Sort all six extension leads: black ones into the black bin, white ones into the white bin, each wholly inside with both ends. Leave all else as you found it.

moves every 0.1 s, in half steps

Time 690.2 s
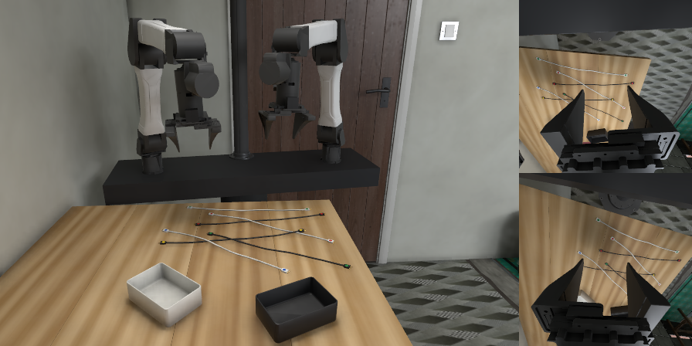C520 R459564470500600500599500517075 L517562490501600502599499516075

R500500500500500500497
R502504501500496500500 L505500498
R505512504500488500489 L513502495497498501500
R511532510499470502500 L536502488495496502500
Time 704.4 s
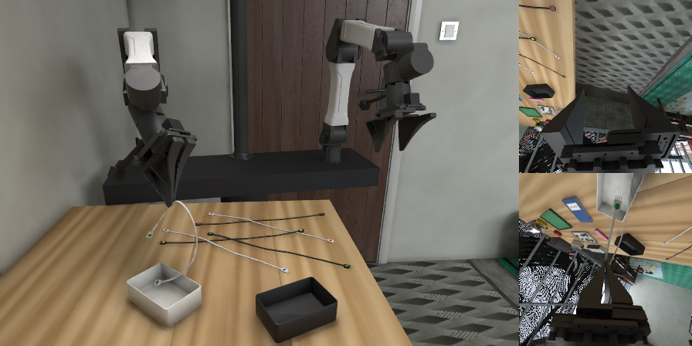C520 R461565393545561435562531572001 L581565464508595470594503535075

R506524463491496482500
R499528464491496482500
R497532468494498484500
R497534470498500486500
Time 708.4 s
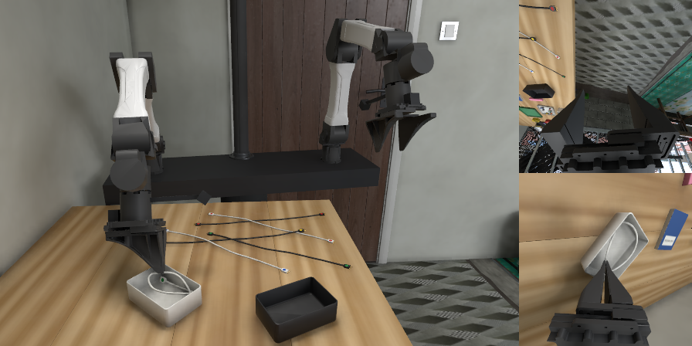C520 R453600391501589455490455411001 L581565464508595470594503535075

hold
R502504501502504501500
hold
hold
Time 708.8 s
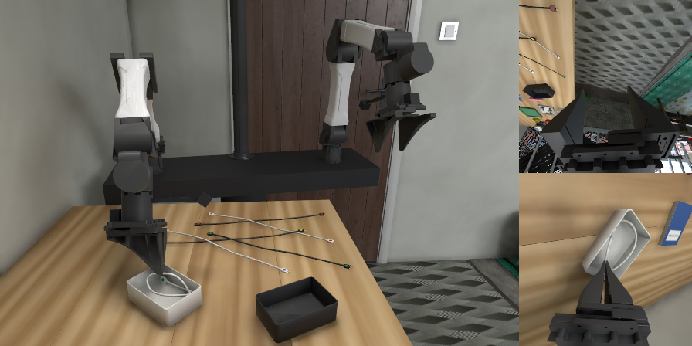C520 R453600391499590456486456411001 L581565464508595470594503535075

R503504499
hold
hold
hold
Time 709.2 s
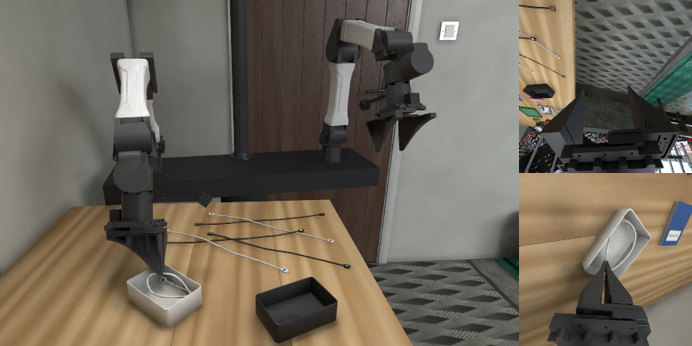C520 R453600391499590456486456411001 L581565464508595470594503535075

hold
hold
hold
hold
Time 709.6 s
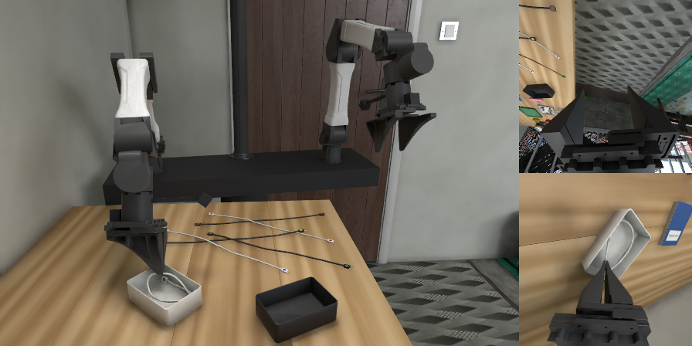C520 R453600391499590456486456411001 L581565464508595470594503535075

hold
hold
R502504501500500500512
hold
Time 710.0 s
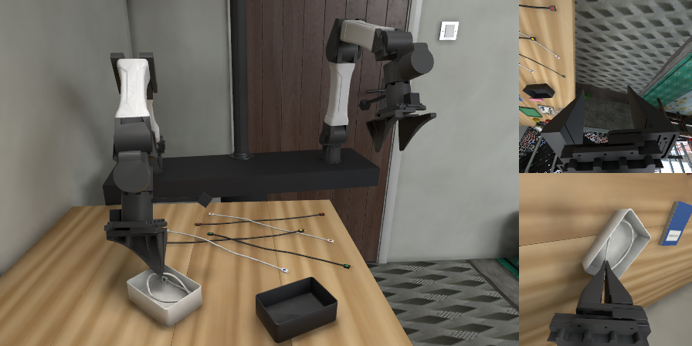C520 R453600391499590456486456411006 L581565464508595470594503535075

hold
hold
R502506501
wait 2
R501494503500496500500
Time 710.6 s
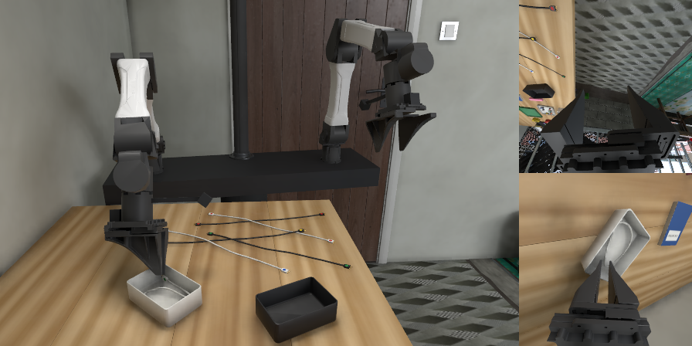C520 R453600391499590456486456411013 L581565464508595470594503535075

R497482505500492500500
R500464509499486497500
R497444512497484496500
R492424516497486496500
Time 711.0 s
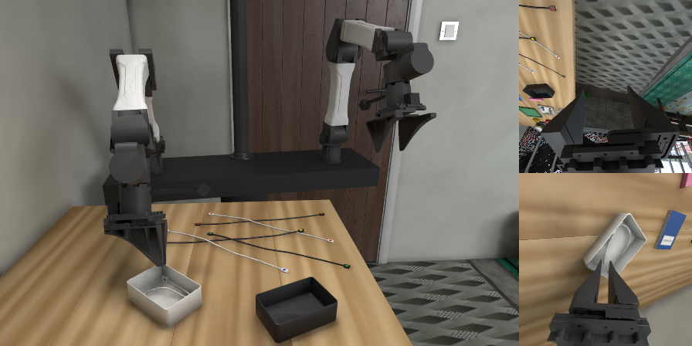C520 R453595392503590456493456410013 L581565464508595470594503535075

R490414522497490496500
R491416529499488502500
R494424532501482507500
R498446541504464515500
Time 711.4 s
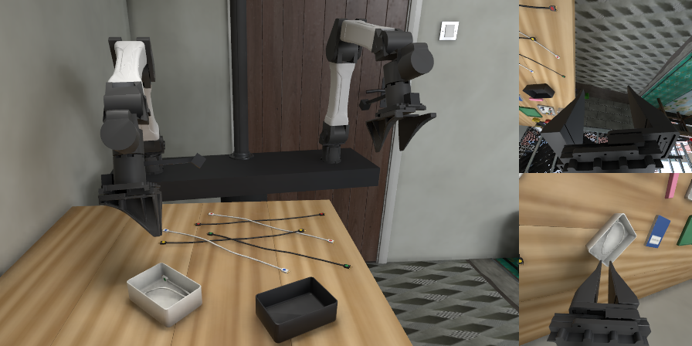C520 R452582398505590457502457410013 L581565464508595470594503535075

R504470548505444522500
R507494552509426528500
R510510553509416533503
R514516555509410533500
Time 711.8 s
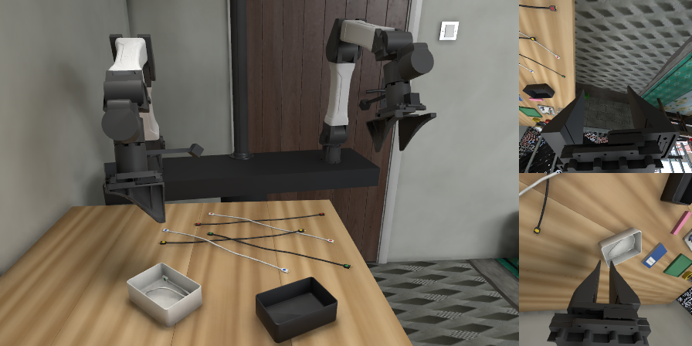C520 R452581407506593464547465419016 L581565464508595470594503535075

R517522557509406533500
R517528557511406532500
R517530557512404530500
R515530558511404527500
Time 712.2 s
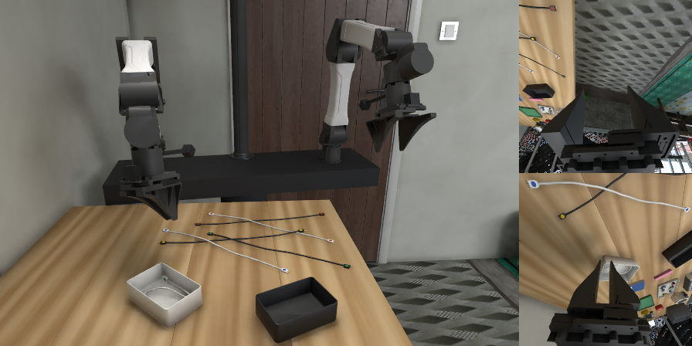C520 R455586416506596474588482456016 L581565464508595470594503535075

R511528561511404527503
R514528560510404525500
R515532562511402523500
R514538564514402522500
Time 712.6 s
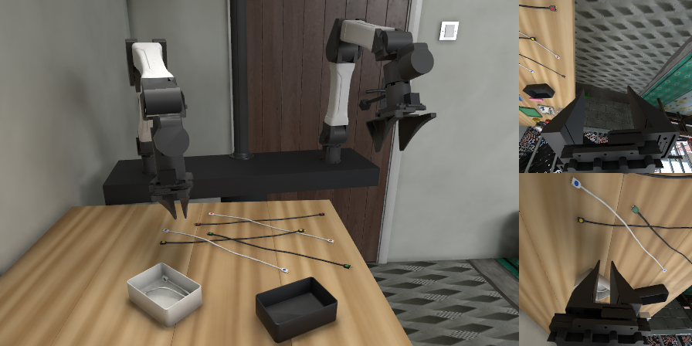C520 R458589425505598481600496505019 L581565464508595470594503535075

R510542562514404522500
R509544560513408519500
R507542556512412517500
R506538549511422514500
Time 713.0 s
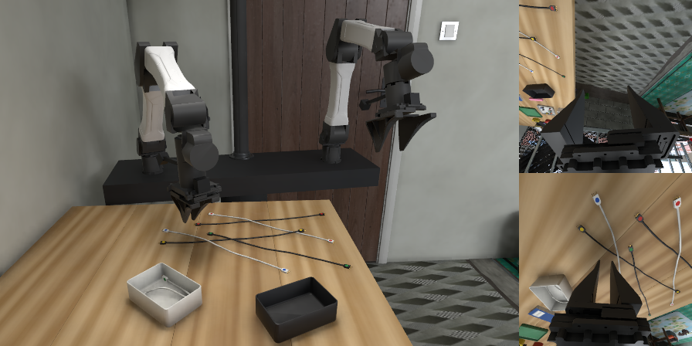C520 R460597437501600491578504562019 L581565464508595470594503535075

R505530540510434511500
R505522527507450508500
R503514517505464504500
R500510509503478504500
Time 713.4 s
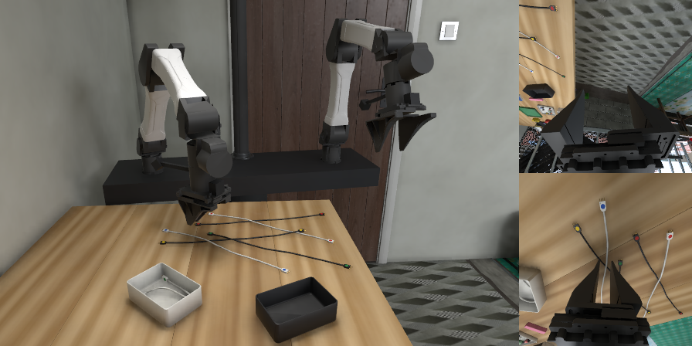C520 R461600441499600496557504582019 L581565464508595470594503535075

R499506506
R500504504501494503500
hold
hold
hold
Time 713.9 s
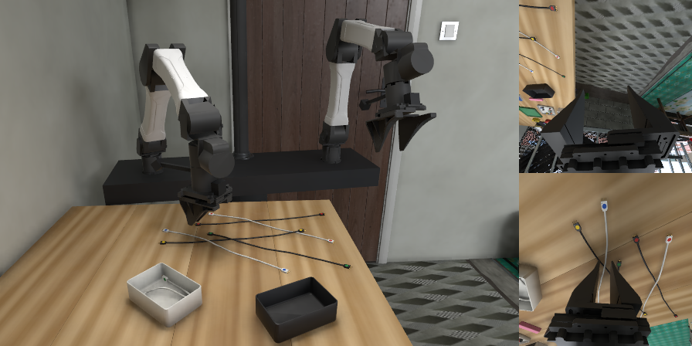C520 R461600441499600496555504584019 L581565464508595470594503535075

R498514504
R500526504502496501500
R500538504502494501500
R503544504499492502500
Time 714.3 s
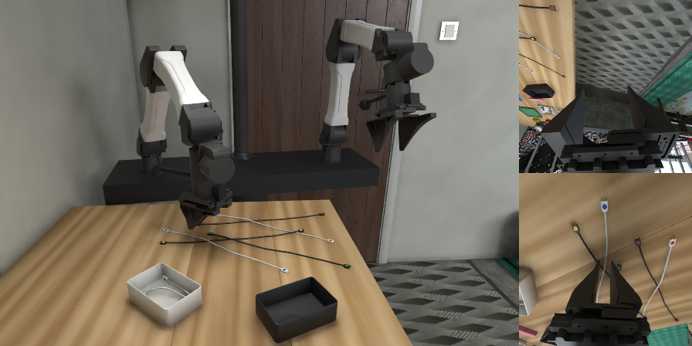C520 R461604442499600496553504585019 L581565464508595470594503535075

R502542505
R502536505
R498530504502498501500
R498526504502500501497
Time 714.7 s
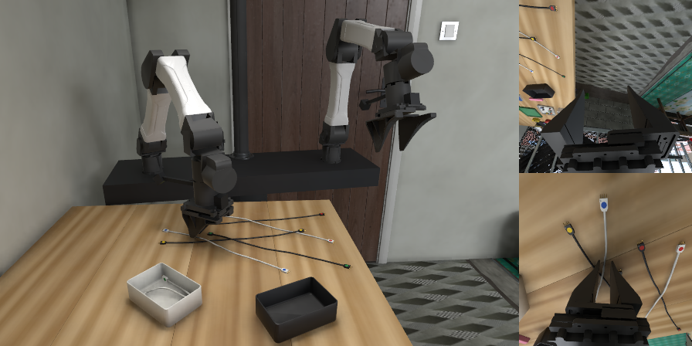C520 R461610442499600496552504585019 L581565464508595470594503535075

R500522504
R497520501
R499518502
R501518503502498501484
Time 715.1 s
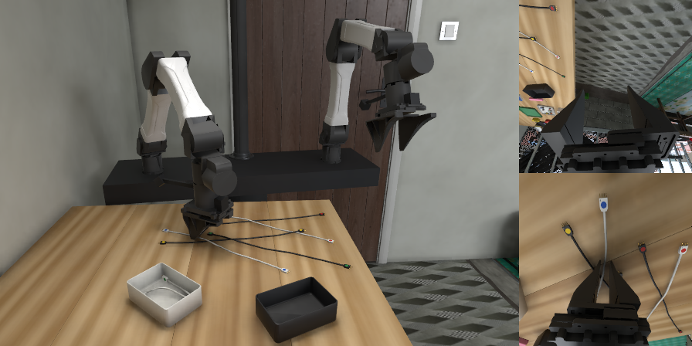C520 R461611442499600496552504585005 L581565464508595470594503535075

hold
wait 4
R501500498
R501480494500498500500
R504448486496496498500
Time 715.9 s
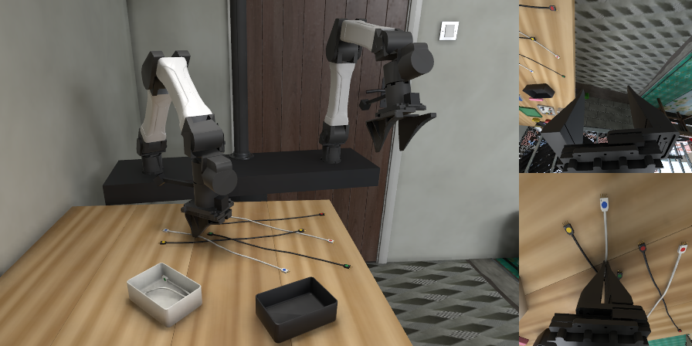C520 R461609442499600496552504585001 L581565464508595470594503535075

R507418481494494495500
R510382469490490493500
R511360459486488491500
R512358457484488488500
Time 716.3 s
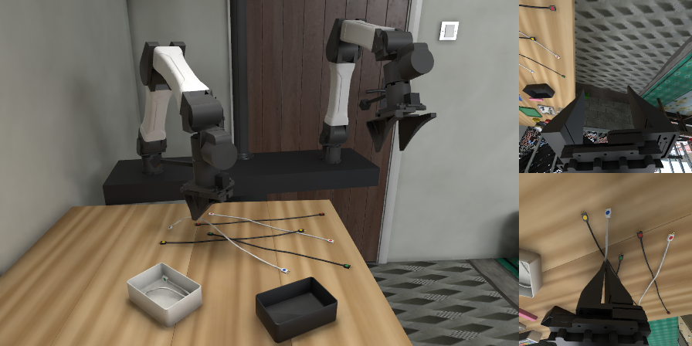C520 R462593437502600492548506588001 L581565464508595470594503535075

R508366460484486488500
R508378464483484490500
R510386465480482491500
R510396465476480489500
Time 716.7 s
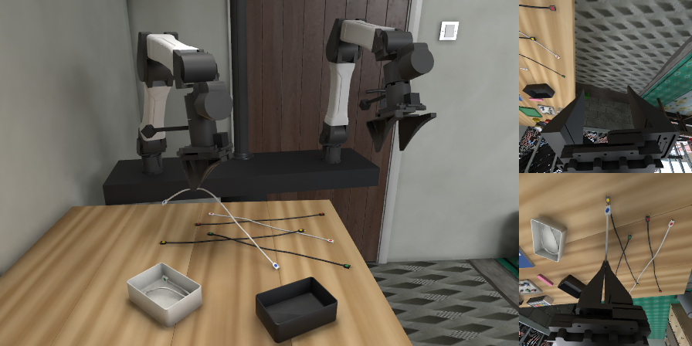C520 R464572430509598482540513591001 L581565464508595470594503535075

R507406466476480489500
R502418468474480490500
R500428467474480490500
R498436466473480492500
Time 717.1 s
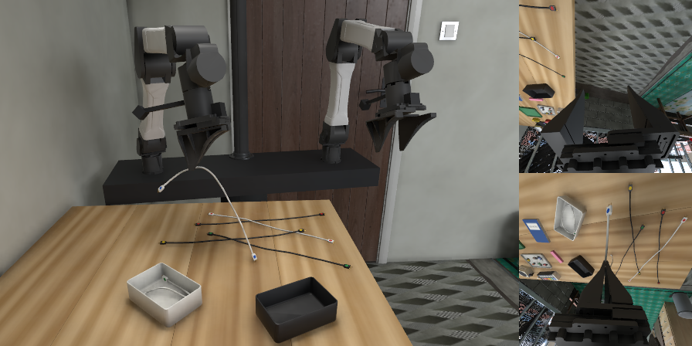C520 R465560425516595472531522592001 L581565464508595470594503535075

R494440462471482491500
R480444462470486493500
R465448461470490493500
R452450457471492495500
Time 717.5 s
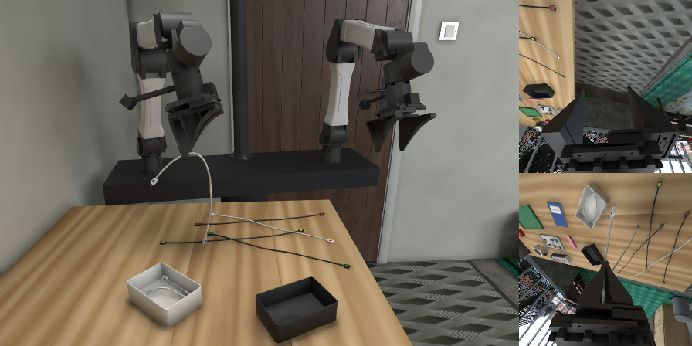C520 R462550418524587457523538589001 L581565464508595470594503535075

R443448453470494497500
R437450450470496499500
R434454451469496501500
R442460449468496503500
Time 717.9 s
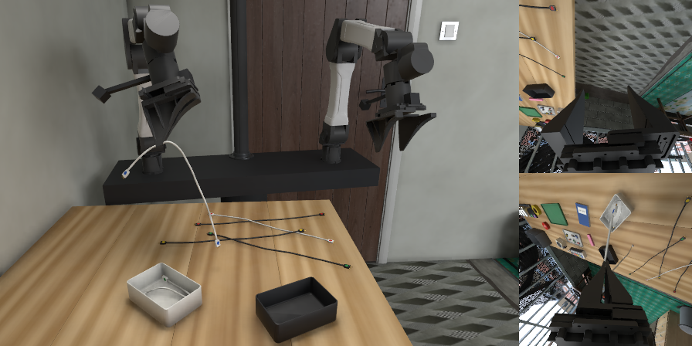C520 R452542410526578443521553582001 L581565464508595470594503535075

R450464446470496503500
R464468445469494505500
R473470445469492505500
R480476449471490506500
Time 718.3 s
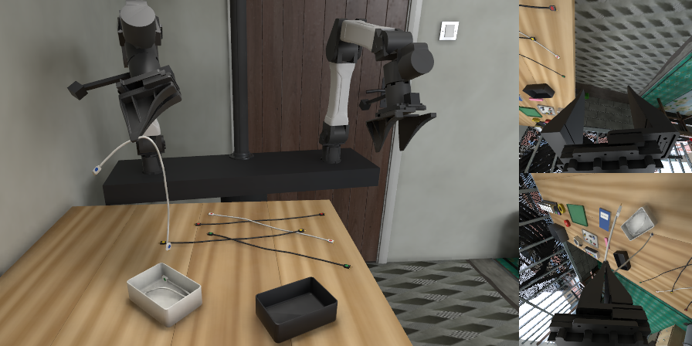C520 R445538402525569432518566573001 L581565464508595470594503535075

R485478451472492507500
R487482458475494506500
R490484464478494505500
R491488472482494505500
